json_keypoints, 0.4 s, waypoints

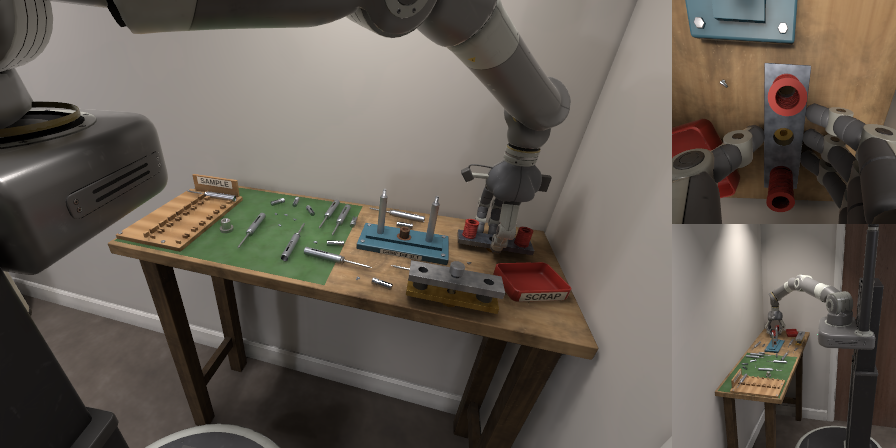R 500 -601 858, 0 0 -100, 100 -10 0, 43, tips 0 -34 175, 30 32 178, 0 32 178, -30 32 178. Base. Camera -189 -354 1254, 85 14 -51, 18 -98 2
{"arm": {"points": [500.2, -601.0, 977.8, 469.3, -597.6, 857.7, 531.6, -603.9, 857.8], "thumb": [0.0, -34.1, 175.3], "index": [30.3, 31.9, 178.1], "middle": [0.0, 31.8, 178.0], "ring": [-30.3, 31.7, 178.1]}, "base": [0.0, 0.0, 0.000]}

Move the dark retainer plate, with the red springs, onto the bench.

{"arm": {"points": [499.1, -593.1, 1007.3, 469.0, -589.7, 887.3, 529.5, -595.7, 887.3], "thumb": [0.0, -33.3, 175.8], "index": [30.3, 30.8, 178.1], "middle": [0.0, 31.2, 178.0], "ring": [-30.3, 30.6, 178.2]}, "base": [-0.2, 0.0, 0.000]}
